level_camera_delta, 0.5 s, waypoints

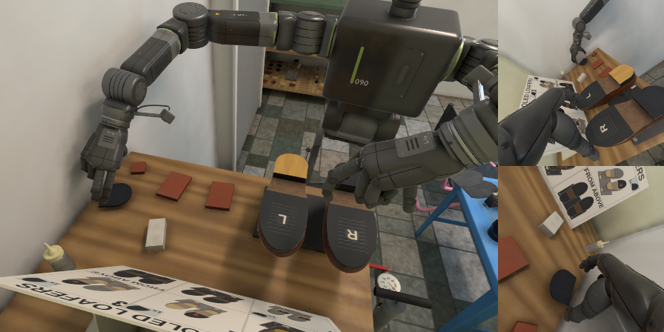R -308 515 463, -34 94 1, -1 0 -100, 88, tips 15 -5 124, 24 98 125, 6 98 125, -10 40 66, -22 39 60. L 197 335 280, 0 100 0, 97 0 -23, 96, tips 15 12 123, 24 -106 124, 6 -106 125, -10 -40 66, -21 -39 60. Base. Camera 578, 3 70 71, 100 -4 0

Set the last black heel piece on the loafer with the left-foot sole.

R502514500501501500501t500500500i500500500m500500500r500501500l500500500 L500500499499500498500t500499500i500500500m500500500r500500500l501500499 B500500500
